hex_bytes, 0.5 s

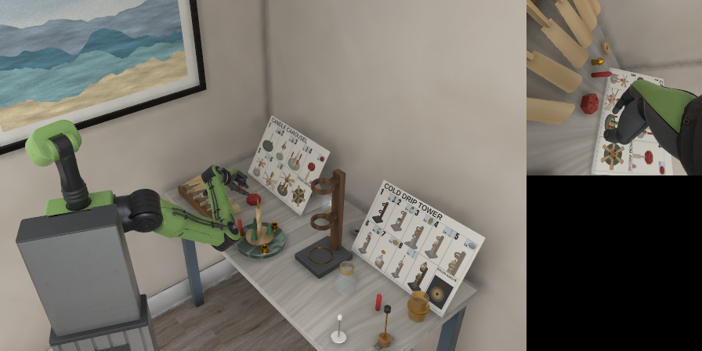R -124 1195 1695, 69 72 5, -7 0 100, 22, tips 15 21 124, 15 72 125, 7 43 74, -10 41 66. Base. Camera 2052, -2 55 83, 100 4 0

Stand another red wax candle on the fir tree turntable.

8A0BEC6D580F9CA7F2C62800800800800800800800800800800800800800800800
